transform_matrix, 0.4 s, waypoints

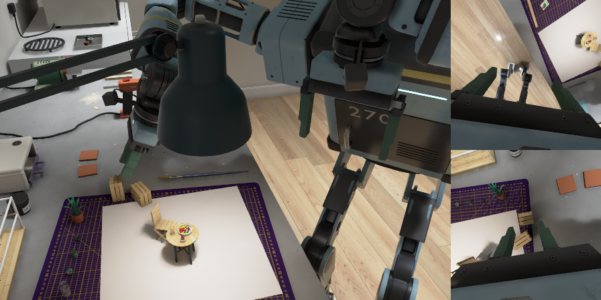R 461 -475 87, 34 -33 -88, -70 -72 0, 45. L 431 -30 281, 0 0 -100, 0 -100 0, 110. Camera 955 86 593, -71 -44 -55, -52 85 -1
right matrix: 0.631 -0.697 0.340 0.461 -0.613 -0.717 -0.331 -0.475 0.475 0.001 -0.880 0.087; gripper: 0.045
left matrix: 1.000 0.000 0.000 0.431 0.000 -1.000 0.000 -0.030 0.000 0.000 -1.000 0.281; gripper: 0.110

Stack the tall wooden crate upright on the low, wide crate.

right matrix: 0.620 -0.708 0.338 0.474 -0.628 -0.706 -0.326 -0.489 0.470 -0.010 -0.883 0.051
